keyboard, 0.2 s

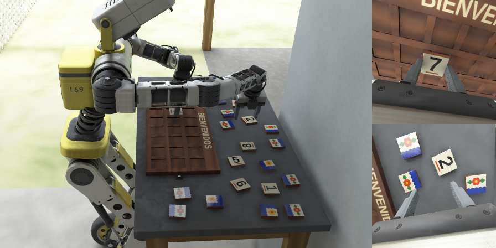R 272 853 1375, -3 97 23, 99 0 14, 70. L -7 858 1407, -12 99 -1, 8 0 -100, 50. Base. Camera 1740, 2 55 84, 100 -4 0

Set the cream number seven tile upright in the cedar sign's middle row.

R> d3 q3 L> a4 f10 s11 x9
